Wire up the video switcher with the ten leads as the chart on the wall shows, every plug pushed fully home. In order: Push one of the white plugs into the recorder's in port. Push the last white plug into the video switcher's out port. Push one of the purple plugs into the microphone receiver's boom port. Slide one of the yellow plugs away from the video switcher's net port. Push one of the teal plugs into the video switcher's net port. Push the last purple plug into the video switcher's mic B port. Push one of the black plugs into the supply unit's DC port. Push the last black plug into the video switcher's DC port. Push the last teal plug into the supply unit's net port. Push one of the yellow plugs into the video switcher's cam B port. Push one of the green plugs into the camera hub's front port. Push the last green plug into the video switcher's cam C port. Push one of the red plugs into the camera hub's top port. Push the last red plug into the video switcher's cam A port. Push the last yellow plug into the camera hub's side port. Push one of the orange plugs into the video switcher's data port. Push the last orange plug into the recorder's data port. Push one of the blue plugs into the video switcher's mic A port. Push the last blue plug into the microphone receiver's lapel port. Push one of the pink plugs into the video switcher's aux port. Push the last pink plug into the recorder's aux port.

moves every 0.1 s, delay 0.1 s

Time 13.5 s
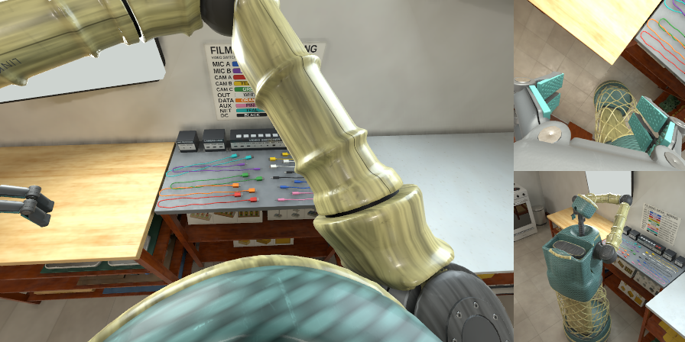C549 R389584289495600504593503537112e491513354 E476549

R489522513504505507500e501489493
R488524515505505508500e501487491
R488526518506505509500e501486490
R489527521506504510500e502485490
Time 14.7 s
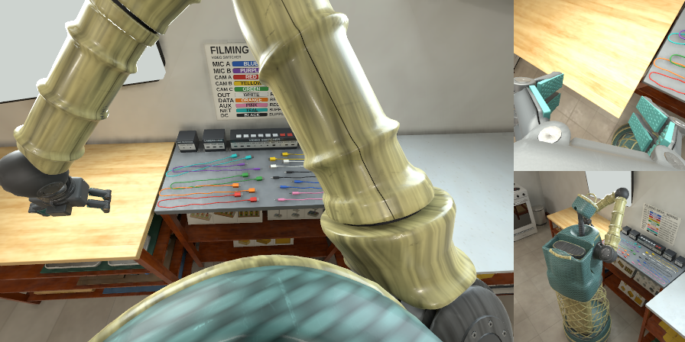C549 R382618322458588525590535527112e493493339 E476549

R523515552500499507500e510482488
R528514553500498505500e511485490
R532511552499498503500e511487493
R538509549498499501500e512488494
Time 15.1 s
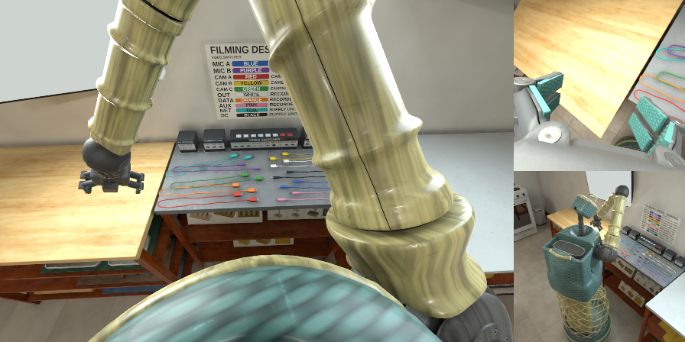C549 R392625344450583523585543530112e497485335 E476549

R543509546497500499500e511489494
R548509542496500497500e510489493
R553508539496500494500
R557507535496500492500
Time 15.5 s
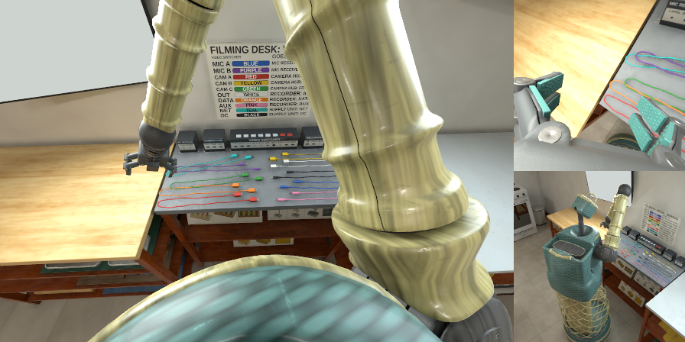C549 R412630364451586518586543528112e504481334 E476549

R561506531495501491500e509490493
R564505528494502490500e508491493
R565504525494503488500e506491492
R564502521495504488500e504492492
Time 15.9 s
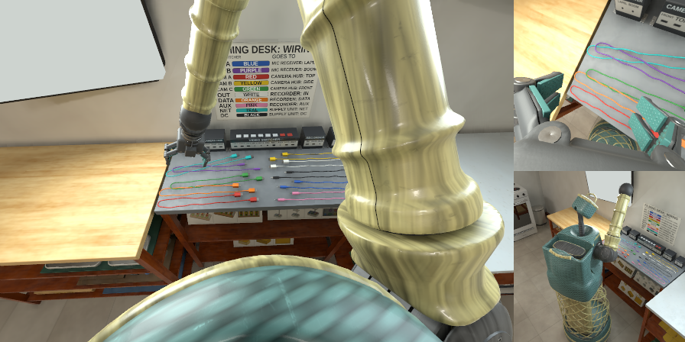C549 R440632378463592511591533524112e510477332 E476549

R563500518495504488500e503492491
R561498515495505488500e503493492
R557498512496505488500e502494493
R552497509497504489500e501495494
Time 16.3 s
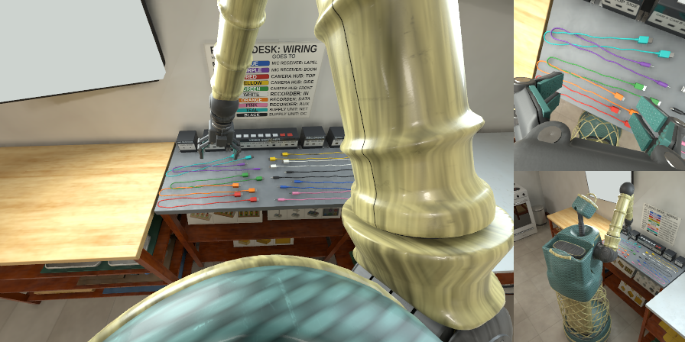C549 R468632386480598505597519515112e514474331 E476549

R546496507497504490500e501496494
R539495506497504491500e500497495
R532495505498503492500e499498496
R524496503498503494500e498498497
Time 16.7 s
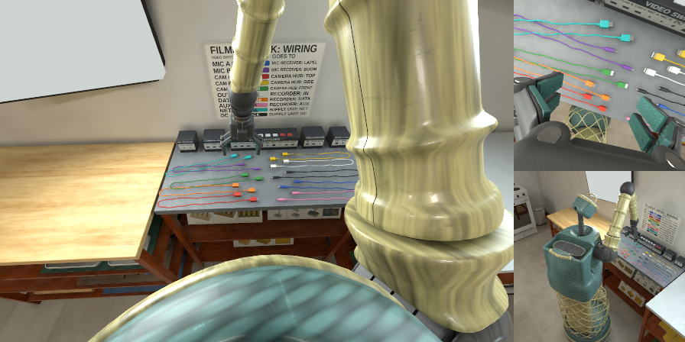C549 R488631389494600501599506509112e517472329 E476549

R516498501499502495500e497499498
R508499501e497500498
hold
hold
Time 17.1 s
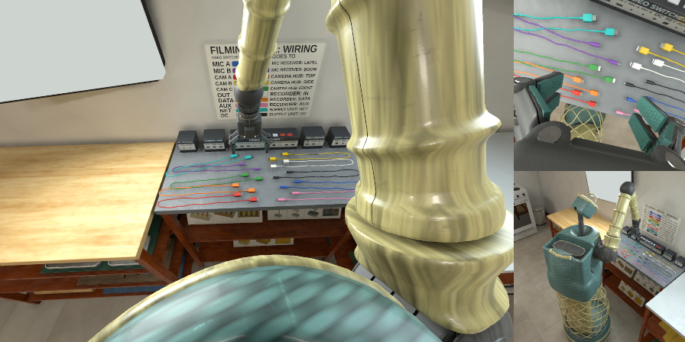C549 R495630390500600500600500507112e518471328 E476549

hold
R506499503500494500460
R514499508500486500460
R526500515500475500460
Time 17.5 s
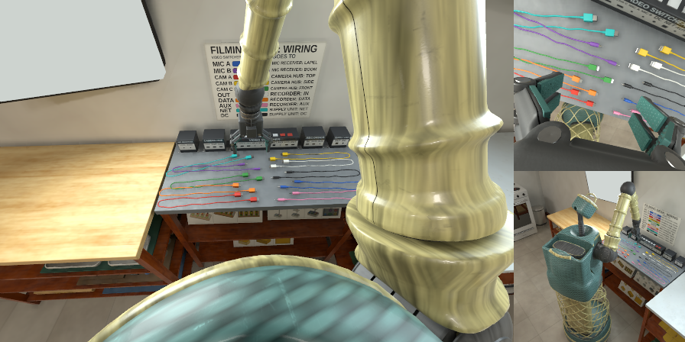C549 R497629391500600500599500513107e519471329 E476549

R537501520500465500460
R542501523500460500476
R544503524500458500500
R544511525500457499500
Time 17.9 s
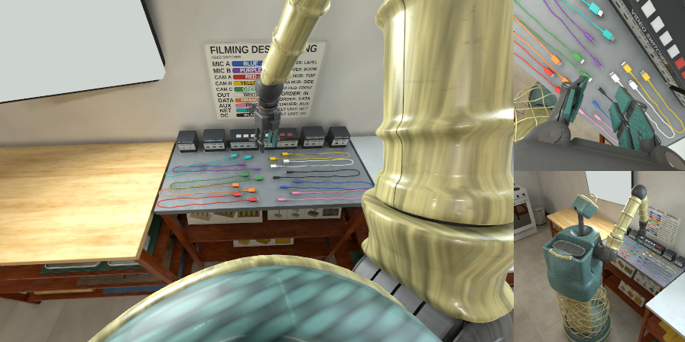C549 R513630400499600500578500563050e540473337 E476549

R544522525500457499500
R544533525500457500500
R542541523501459500500
R535543518501468500500
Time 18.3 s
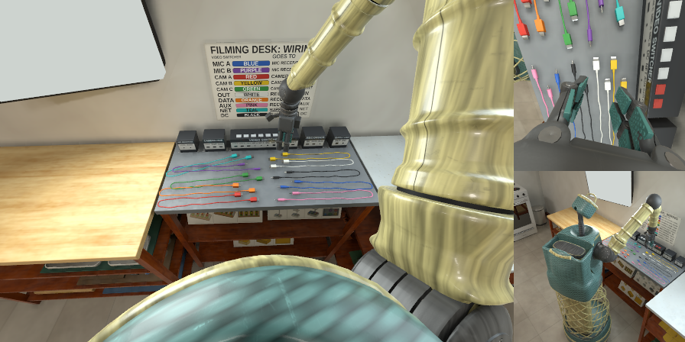C549 R533641411500600499523501597050e568485349 E476549

R524539513501477499500
R511528506501487499500
R502517501
R500508499
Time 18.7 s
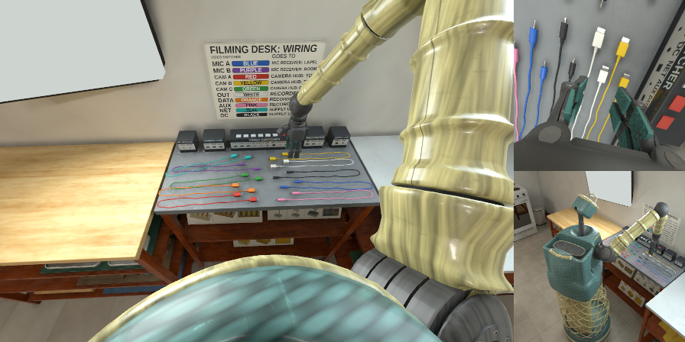C549 R542656416500600499493501600050e579499358 E476549

hold
R498499500500500500500
R498499500
hold
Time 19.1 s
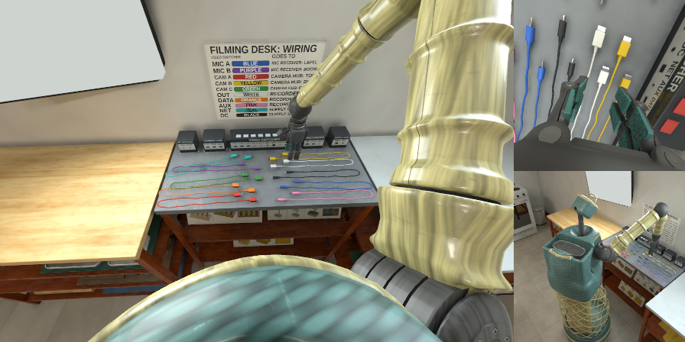C549 R542657416500600500493500600050e578500360 E476549

R499501500500500500478
R498509500
R497519500501501500500
R496525501
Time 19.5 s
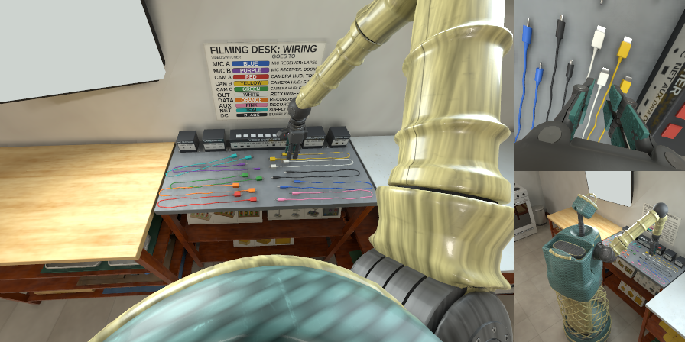C549 R541660417500600500493500600028e578502361 E476549

R497525500500501500500
R498517499
R499507499500500500472
hold
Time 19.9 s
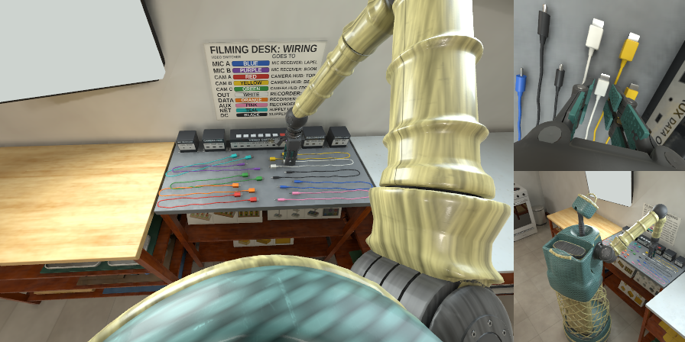C549 R540670417500600500494500600027e573508366 E476549

hold
R500500500
R500499500
R500491500
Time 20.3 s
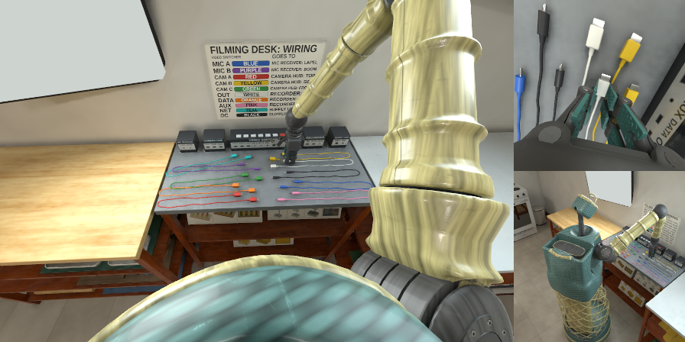C549 R540670417500600500494500600017e573508366 E476549

R501481500500502500500
R504467501500508500500
R509458502500517500500
R516464505500528501500
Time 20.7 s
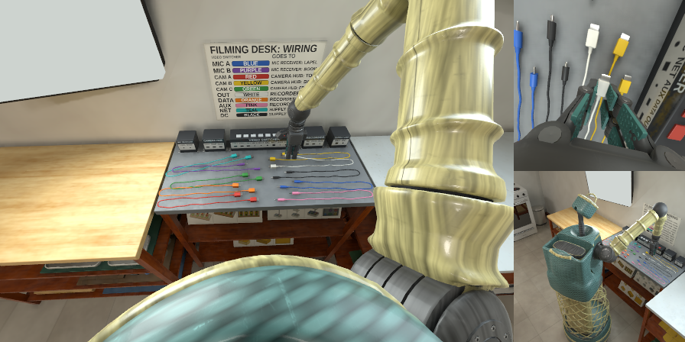C549 R542659417500600500503500600017e575502362 E476549

R521477507500536500500e502484487
R524489509500540500500e495491494
R525497509500542500500
R524499509500543500500
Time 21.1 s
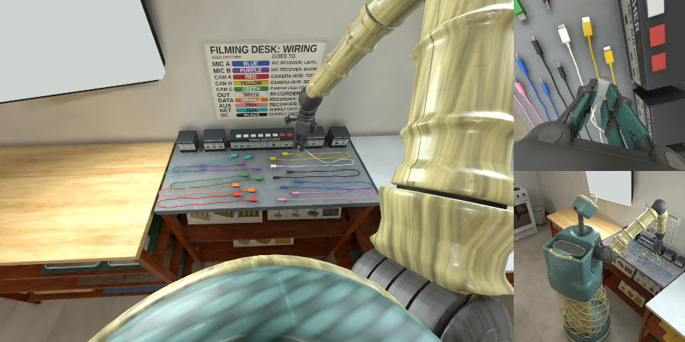C549 R551650421499600501556500583017e576494356 E476549

R524499508500542500500
R524499508500541500500
R523501508501539499500
R518504507501531499500
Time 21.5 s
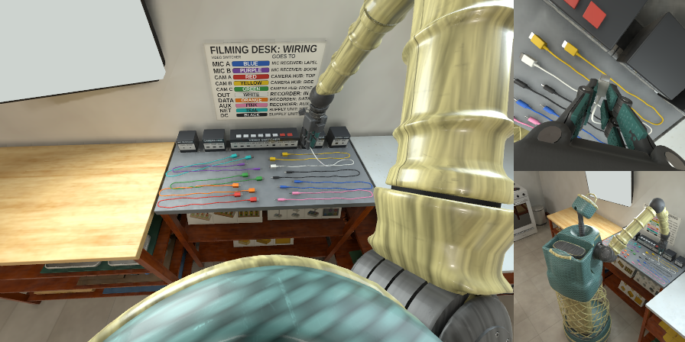C549 R562650424499600501595501532017e571493356 E476549

R512509506500521500500
R506519506500511500500
R502527505
R500524504
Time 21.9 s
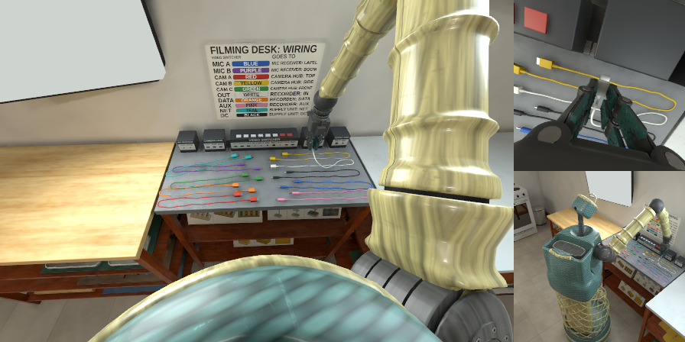C549 R567657428500600501600500505017e567497360 E476549

R499516502
R499506501
hold
R499499500
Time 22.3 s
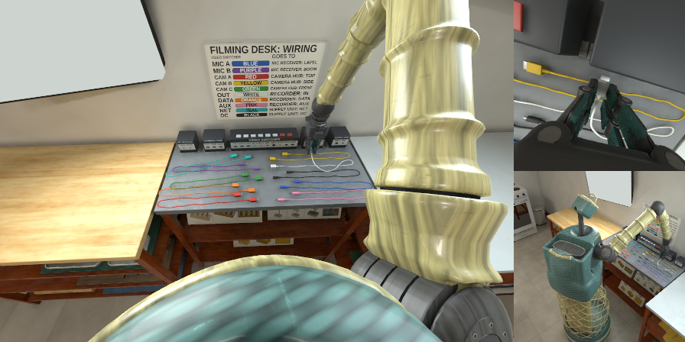C549 R567663429500600501600500506017e567503364 E476549

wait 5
R500499499
hold
hold
R498500500
R496501501
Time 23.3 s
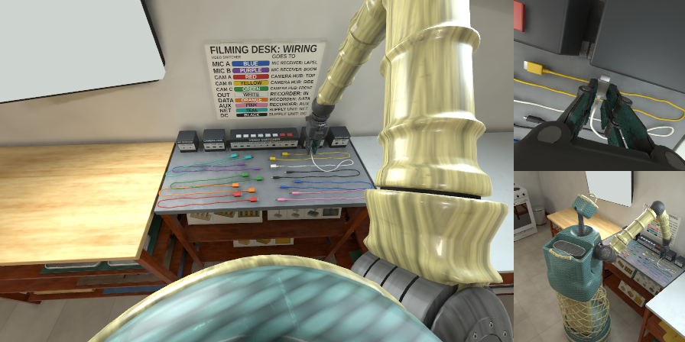C549 R567663428500600501600500506017e567503364 E476549

hold
R498500502
R499499504
R500499505
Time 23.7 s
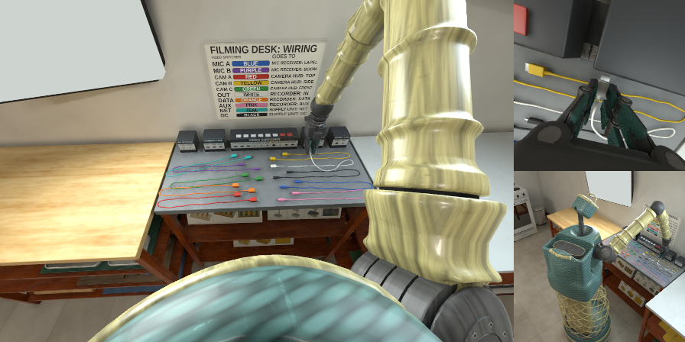C549 R565663429500600501600500506017e566504364 E476549

R500500505
R499500506
R499499506
R499500507
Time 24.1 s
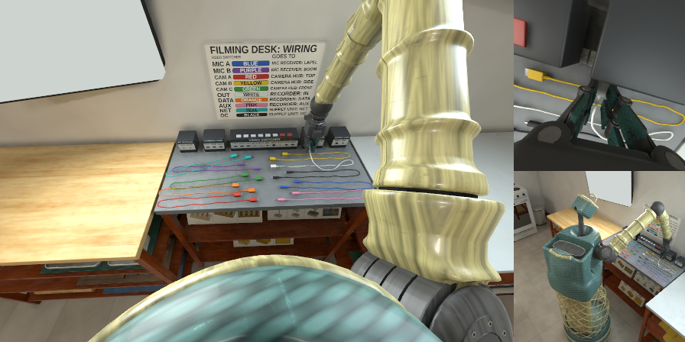C549 R565663432500600501600500506017e566505365 E476549

R499500508
R500500509
R500500509
hold
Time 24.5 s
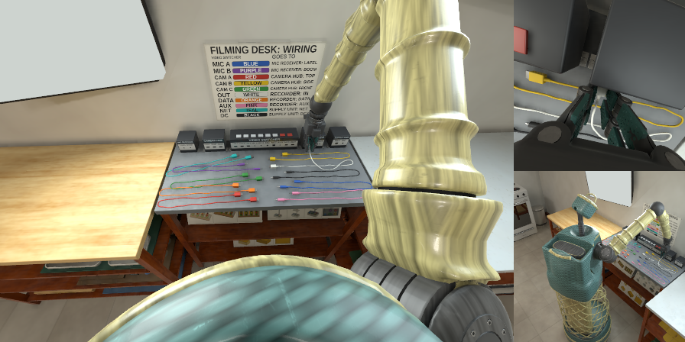C549 R565663434500600500600500506017e566506366 E476549

R500500503
R500500501
R500500499
R500500498
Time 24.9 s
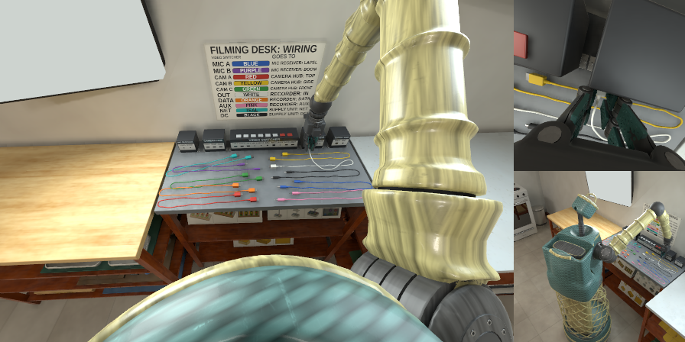C549 R565663434500600501600500506017e566506366 E476549

hold
hold
R501499498500501500510
R501499498500501500506
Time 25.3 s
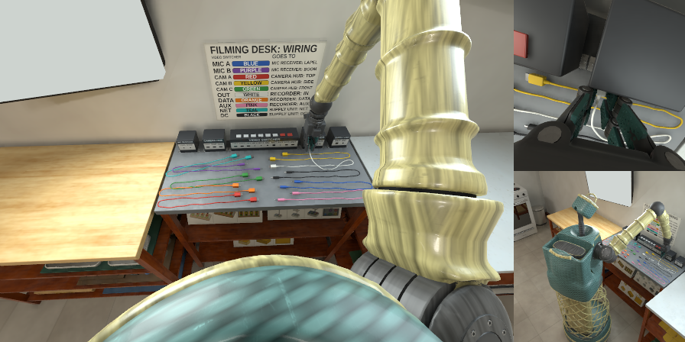C549 R565663433500600502600500506017e566505366 E476549

hold
R498500500
R498497500
R499490500
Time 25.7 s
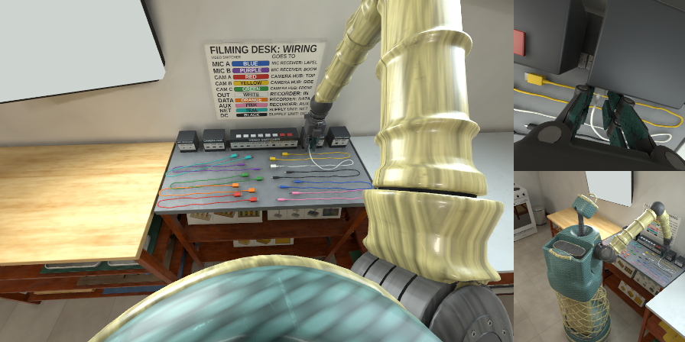C549 R565663433500600502600500505023e566505366 E476549

R497486495500496500500
R492486487500490500500
R483490480500481500527
R472495474499470500500
